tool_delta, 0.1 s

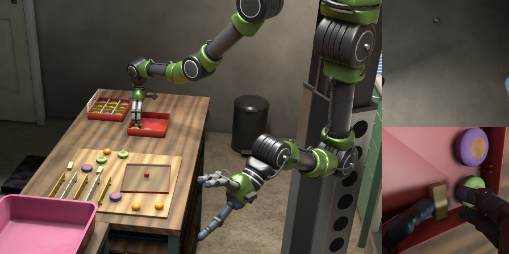R -204 991 2017, -4 87 -49, -6 -50 -87, 24, tips 0 -21 146, 12 20 147, -12 20 146. L 54 689 961, -74 0 -67, 0 100 0, 126, tips 0 75 145, 12 -74 147, -12 -74 147. Base. Camera 1023, 1 45 89, 100 -3 0

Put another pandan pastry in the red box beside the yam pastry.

R501505503500500500501t500500500i500500500m500500500 L500500500i500500500m500500500 B500500500
